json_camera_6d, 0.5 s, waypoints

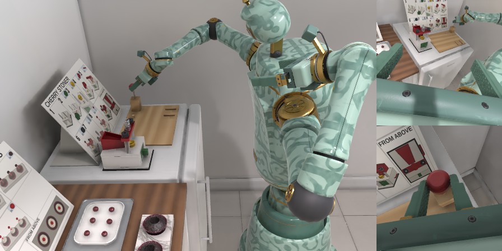R -240 -174 1654, -66 48 58, 32 -51 80, 34. L 200 -128 897, -67 -2 74, 68 -43 59, 110. Base. Camera 831, -7 -85 -53
{"right": {"position": [-0.240, -0.174, 1.654], "rotation": [-0.676, -0.713, -0.187, 0.322, -0.514, 0.795], "gripper": 0.034}, "left": {"position": [0.200, -0.128, 0.897], "rotation": [-0.307, -0.902, -0.305, 0.679, -0.432, 0.594], "gripper": 0.110}, "base": [0.000, 0.000, 0.000]}

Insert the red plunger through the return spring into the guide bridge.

{"right": {"position": [-0.241, -0.203, 1.586], "rotation": [-0.700, -0.657, -0.279, 0.159, -0.525, 0.836], "gripper": 0.024}, "left": {"position": [0.200, -0.128, 0.897], "rotation": [-0.307, -0.902, -0.304, 0.679, -0.432, 0.594], "gripper": 0.110}, "base": [0.000, 0.000, 0.000]}
